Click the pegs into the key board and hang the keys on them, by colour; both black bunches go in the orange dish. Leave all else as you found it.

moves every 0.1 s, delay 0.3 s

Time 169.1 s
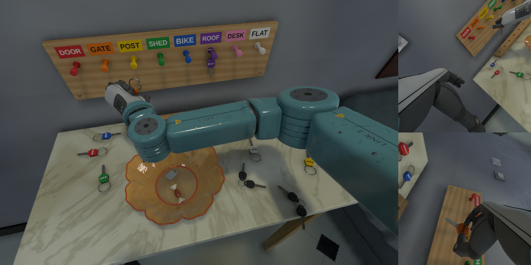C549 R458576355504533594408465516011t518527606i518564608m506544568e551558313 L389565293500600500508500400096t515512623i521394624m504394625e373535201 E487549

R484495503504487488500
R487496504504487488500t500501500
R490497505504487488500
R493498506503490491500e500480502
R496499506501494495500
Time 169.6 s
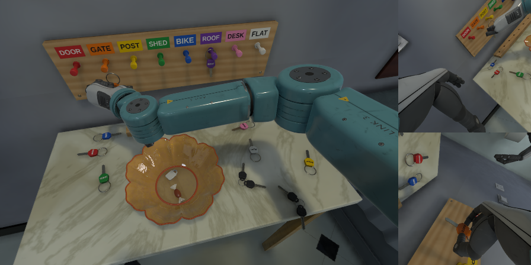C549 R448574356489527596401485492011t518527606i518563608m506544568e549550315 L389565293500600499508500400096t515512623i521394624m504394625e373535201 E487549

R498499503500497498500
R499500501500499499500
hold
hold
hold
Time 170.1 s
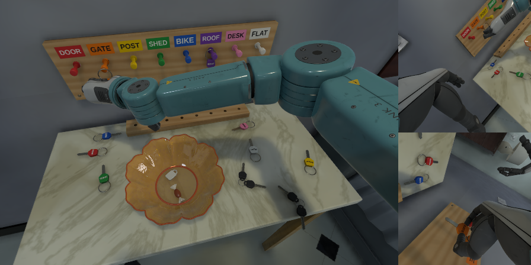C549 R444572358477525594403499477011t518527607i518563608m506544568e549542315 L389565293500600499508499400096t515512623i521394624m504394625e373535201 E487549

R499499505
R498499510
R497499514
R496500516
R496500516
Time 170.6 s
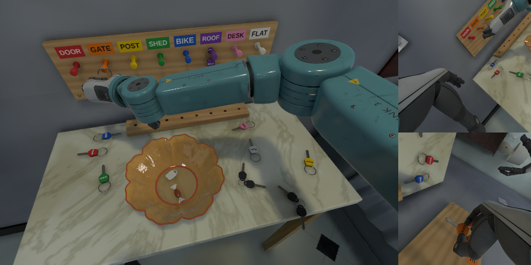C549 R444572360478525594403500477011t518527607i518563608m506544568e548542315 L389565293500600500508500400096t515512623i521394624m504394625e373535201 E487549

R497501514
R498503510
R500505509i500498499
R500505509t500500499i500499500m500500502
R501503507t500499500i500501500m500500501
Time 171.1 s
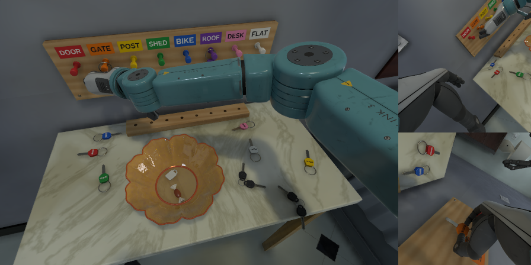C549 R442573366477525594403500476011t518527607i518563608m506544566e545543315 L389565293500600500508500400096t515512623i521394624m504394625e373535201 E487549

Rt500498500i500501500
Rt500498500i500502499
Rt500497500i500503500
Rt499495500i499506500m500500501
Rt499497500m500500504
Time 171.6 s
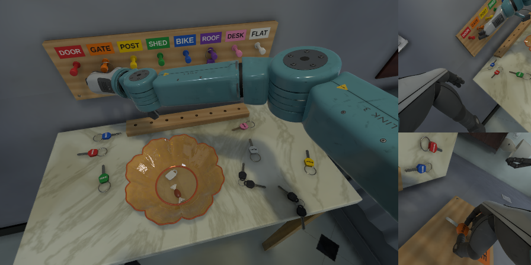C549 R442574368478525594403500477014t518526607i518565608m506544567e545544314 L389565293500600500508500400096t515512623i521394624m504394625e373535201 E487549

Rm500500505
Rm500500505
Ri500501500m500500504
hold
R501500494
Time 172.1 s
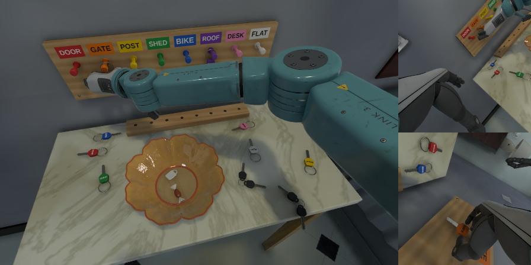C549 R442574368478525594403500477020t517522607i517571608m506544571e545544314 L389565293500600499508500400096t515512623i521394624m504394625e373535201 E487549

R503500487
R512504488497503500500
R523510494494506499500
R534517503491509498500e520496505
R542522510488511498500e525495504
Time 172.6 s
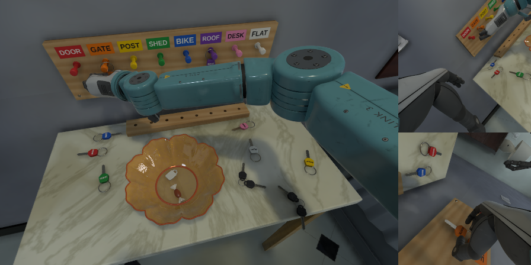C549 R443574365478525594403500477021t517522607i517572608m506544574e546544315 L389565293500600499508500400096t515512623i521394624m504394625e373535201 E487549

R545524512486511498500
R546525511485511497500
R547527509485510496500
R547526508485510496500
R547526505484509497500e526493500
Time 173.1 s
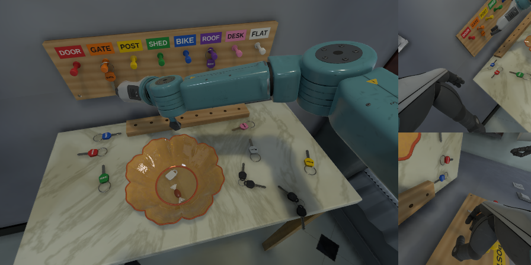C549 R464585368495544590400500495021t517522607i517572608m506544574e557543317 L389565293500600500508500400096t515512623i521394624m504394625e373535201 E487549

R547526502483508497500
R547526498483507497500
R547525495482506497500
R548524491481504497500
R548522489481503498500
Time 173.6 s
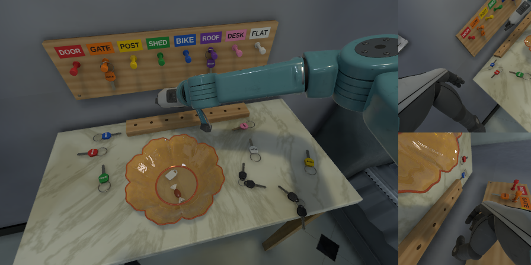C549 R492602370513570570401508511021t517522607i517572608m506544574e575540317 L389565293500600499508500400096t515512623i521394624m504394625e373535201 E487549

R548520485481502499500e528489492
R547518482480501500500e529490490
R546513479480500501500
R545510477480499502500
R543505475480497504500
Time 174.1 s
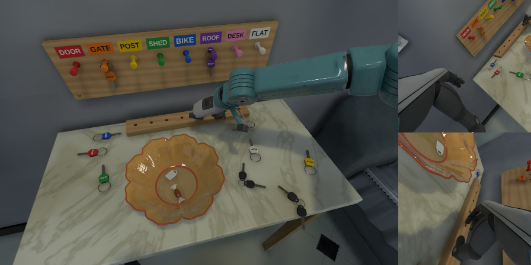C549 R516613363519587545402515512021t517522607i517572608m506544574e588537314 L389565293500600500508500400096t515512623i521394624m504394625e373535201 E487549

R541500473481495506500
R538496473483494508500
R535494474485493510500
R526497481489494508500
R515502489494496505500
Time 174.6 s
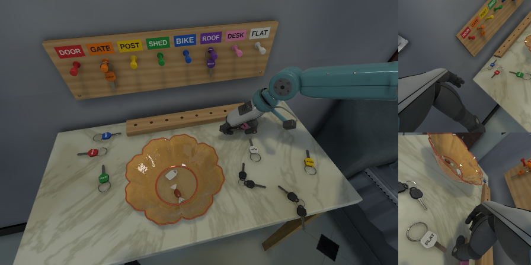C549 R540616348509599511400509500021t517522607i517572608m506544574e610540302 L389565293500600500508500400096t515512623i521394624m504394625e373535201 E487549

R506504495497498503500
R502502498
hold
hold
hold
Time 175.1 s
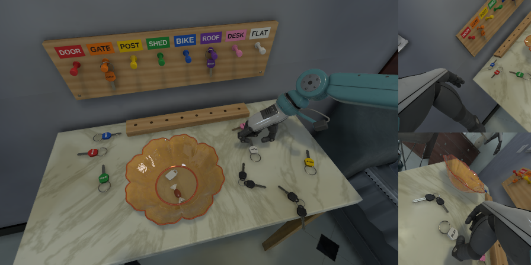C549 R548616342499600500400499494021t517522607i517572608m506544574e616543297 L389565293500600499508499400096t515512623i521394624m504394625e373535201 E487549

R500510498500499499500
R500520495500497499500
R501522495500497500500
R501518496500498500500t500503500i500497500e497505502
R500512497t501505500i501495500
R500508499500499500500
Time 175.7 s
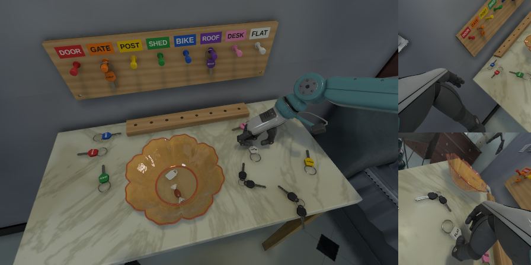C549 R548620341500600500400500492021t517522607i517572608m506544574e615545298 L389565293500600500508500400096t515512623i521394624m504394625e373535201 E487549

R500505500i500495500
Rt500502500i500495500
Ri501495500
Rt500502500i501495500
Rt500500499i500499499
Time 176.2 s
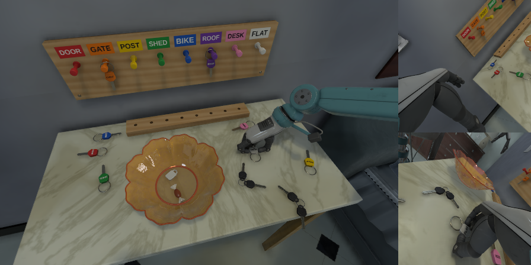C549 R548626340500600500401500489013t518527607i517566608m506544574e614547298 L389565293500600500508500400096t515512623i521394624m504394625e373535201 E487549

Rt500502498i500498498m500500497
hold
R500501500t500504499i500496499m500500497
R500500500m500500497
R500496500t500503499m500500497
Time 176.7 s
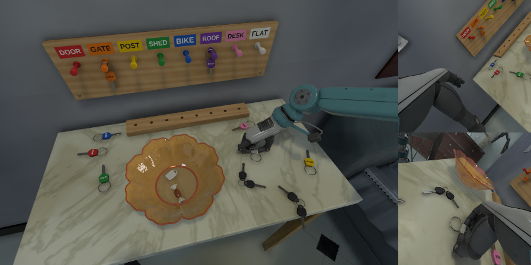C549 R548627340500600500401500489012t517527606i518564607m506544573e614547298 L389565293500600499508499400096t515512623i521394624m504394625e373535201 E487549

R500491499m500500497
R503484495502495497500
R506479490505490494500i501495498m500500497
R508483490506486493500
R509491492506485492500
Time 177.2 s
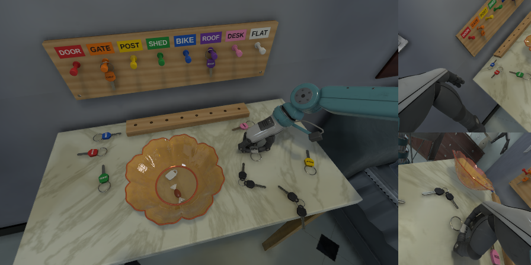C549 R548625339500600500401500489011t518528607i518564608m506544569e615547298 L389565293500600499508499400096t515512623i521394624m504394625e373535201 E487549

R509496494506484492500
R509498495507484491500e499491502
R509499497507484491500
R509499498506484491500
R510500499506485491500
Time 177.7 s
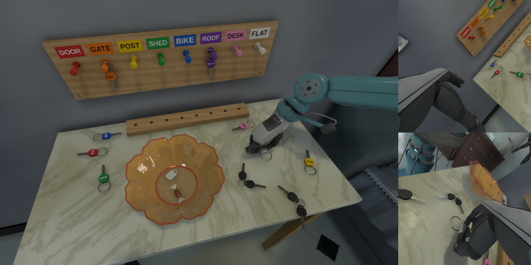C549 R553618336511599512407515466011t518528607i518564608m506544566e617542296 L389565293500600499508499400096t515512623i521394624m504394625e373535201 E487549

R510500501506485491500
R509499502506484491500
R509499503506484491500
R509499504507485490500
R510499505507485490500
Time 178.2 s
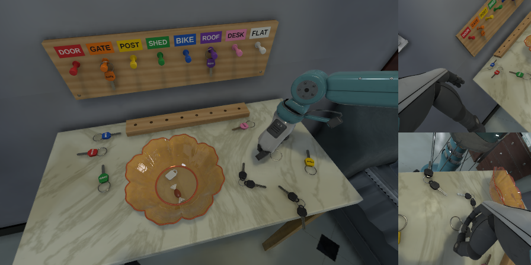C549 R558617335521593529424534445011t518528607i518564608m506544566e616538297 L389565293500600500508500400096t515512623i521394624m504394625e373535201 E487549

R509498506506485490500e495493504
R509497507506485490500
R508497508506485490500
R508497508506485490500
R507495509506485489500
